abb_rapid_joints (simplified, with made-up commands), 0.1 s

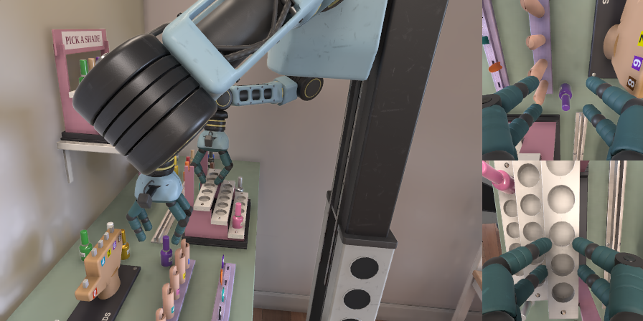R joints -21 32 -27 124 26 -82 38, 253 -140 117, 1 22 -98, 100 -1 0, 21, tips 19 -19 129, 19 18 129, -19 24 131, -19 -25 131. L joints 46 44 -93 114 46 -74 -103, 311 130 120, -1 0 -100, 100 0 -1, 50, tips 19 33 131, 19 -34 131, -19 -33 131, -19 33 131. Torso joints 886. Base. Camera 127 686 511, 5 -93 -37, -100 -8 6
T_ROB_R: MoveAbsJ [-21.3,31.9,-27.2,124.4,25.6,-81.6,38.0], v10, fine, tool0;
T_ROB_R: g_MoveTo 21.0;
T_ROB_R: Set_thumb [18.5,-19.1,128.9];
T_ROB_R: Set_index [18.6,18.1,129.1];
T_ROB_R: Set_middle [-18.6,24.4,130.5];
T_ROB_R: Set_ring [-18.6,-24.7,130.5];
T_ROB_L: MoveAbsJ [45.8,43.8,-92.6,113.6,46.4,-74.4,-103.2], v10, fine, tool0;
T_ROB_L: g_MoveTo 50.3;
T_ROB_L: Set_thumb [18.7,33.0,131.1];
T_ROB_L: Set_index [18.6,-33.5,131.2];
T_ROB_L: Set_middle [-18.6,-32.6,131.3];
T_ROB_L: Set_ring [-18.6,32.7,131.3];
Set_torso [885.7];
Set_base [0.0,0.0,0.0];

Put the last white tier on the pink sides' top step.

T_ROB_R: MoveAbsJ [-21.3,32.0,-27.2,124.3,25.7,-81.4,37.8], v10, fine, tool0;
T_ROB_R: g_MoveTo 20.0;
T_ROB_R: Set_thumb [18.5,-20.2,128.9];
T_ROB_R: Set_index [18.6,19.0,129.2];
T_ROB_R: Set_middle [-18.6,25.6,130.5];
T_ROB_R: Set_ring [-18.6,-25.8,130.5];
T_ROB_L: g_MoveTo 49.9;
T_ROB_L: Set_thumb [18.7,33.2,131.0];
T_ROB_L: Set_middle [-18.6,-32.6,131.2];
T_ROB_L: Set_ring [-18.6,33.0,131.4];
Set_base [-0.1,-0.1,0.0];
